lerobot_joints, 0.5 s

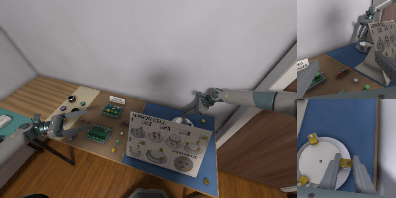R joints 75 44 -111 81 -66 35 -57, 657 -229 859, 13 50 -85, 97 -25 0, 28. L joints -9 55 -5 89 -38 61 -87, 503 378 971, 43 -89 -16, -86 -46 22, 128. Torso joints 846. Base. Camera 134 5 1569, 67 3 -74, 5 -100 0
{"right_j1.pos": 75.2, "right_j2.pos": 44.4, "right_j3.pos": -111.1, "right_j4.pos": 80.8, "right_j5.pos": -65.5, "right_j6.pos": 35.0, "right_j7.pos": -57.2, "right_grip.pos": 22, "left_j1.pos": -8.7, "left_j2.pos": 55.1, "left_j3.pos": -4.7, "left_j4.pos": 88.7, "left_j5.pos": -38.5, "left_j6.pos": 61.2, "left_j7.pos": -87.4, "left_grip.pos": 100, "t1.pos": 845.5, "forward.pos": 0.0, "left.pos": 0.0, "turn_left.pos": 0.0}

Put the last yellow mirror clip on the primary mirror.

{"right_j1.pos": 76.3, "right_j2.pos": 43.6, "right_j3.pos": -112.9, "right_j4.pos": 80.6, "right_j5.pos": -66.1, "right_j6.pos": 34.5, "right_j7.pos": -55.4, "right_grip.pos": 0, "left_j1.pos": -8.7, "left_j2.pos": 55.1, "left_j3.pos": -4.7, "left_j4.pos": 88.6, "left_j5.pos": -38.5, "left_j6.pos": 61.3, "left_j7.pos": -87.4, "left_grip.pos": 100, "t1.pos": 845.1, "forward.pos": 0.0, "left.pos": 0.0, "turn_left.pos": 0.0}
